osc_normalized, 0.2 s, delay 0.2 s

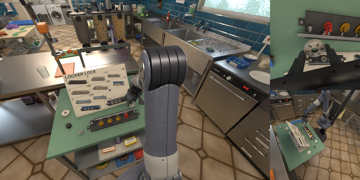R 505 -82 106, 26 9 -96, -31 95 0, 50. Base. Camera 17 119 693, 67 -31 -67, -42 -91 0

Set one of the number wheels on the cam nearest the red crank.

[-0.001, -0.002, 0.000, 0.000, 0.000, 0.000, 0.26, 0.035, 0.115, -0.041]
